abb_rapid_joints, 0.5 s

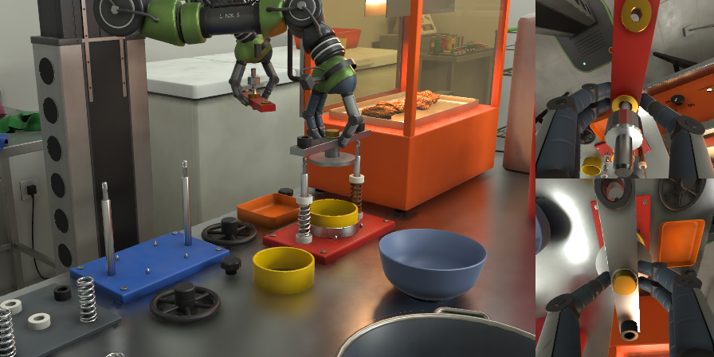R joints -34 19 76 -24 -62 -141, 570 56 201, 0 0 -100, -100 0 0, 28, tips 0 -23 144, 12 22 146, -12 22 147. L joints -31 -44 133 -40 -89 -88, 210 229 213, 0 0 -100, 49 87 0, 29, tips 0 24 144, 12 -22 146, -12 -22 146. Torso joints 837. Base. Camera 1282 -932 488, -63 72 -29, 75 66 0
T_ROB_R: MoveAbsJ [-33.5,18.6,76.0,-23.9,-61.7,-141.4], vmax, fine, tool0;
T_ROB_R: g_MoveTo 27.8;
T_ROB_R: Set_thumb [0.0,-23.2,144.5];
T_ROB_R: Set_index [11.5,21.8,146.4];
T_ROB_R: Set_middle [-11.5,21.6,146.5];
T_ROB_L: MoveAbsJ [-30.5,-44.1,132.6,-40.1,-89.5,-88.3], vmax, fine, tool0;
T_ROB_L: g_MoveTo 29.2;
T_ROB_L: Set_thumb [0.0,24.2,144.4];
T_ROB_L: Set_index [11.5,-22.0,145.9];
T_ROB_L: Set_middle [-11.5,-22.2,146.3];
Set_torso [836.8];
Set_base [0.0,0.0,0.0];

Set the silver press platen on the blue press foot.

T_ROB_R: MoveAbsJ [-27.6,10.5,99.4,-22.9,-76.7,-145.6], vmax, fine, tool0;
T_ROB_R: g_MoveTo 12.8;
T_ROB_R: Set_thumb [0.0,1.8,134.5];
T_ROB_R: Set_index [11.5,1.8,138.4];
T_ROB_R: Set_middle [-11.5,0.7,138.6];
T_ROB_L: MoveAbsJ [-30.8,-44.1,132.9,-40.1,-89.7,-88.2], vmax, fine, tool0;
T_ROB_L: g_MoveTo 14.4;
T_ROB_L: Set_thumb [0.0,-9.2,129.2];
T_ROB_L: Set_index [11.5,6.6,132.7];
T_ROB_L: Set_middle [-11.5,7.5,132.5];
Set_base [0.1,-0.1,0.0];
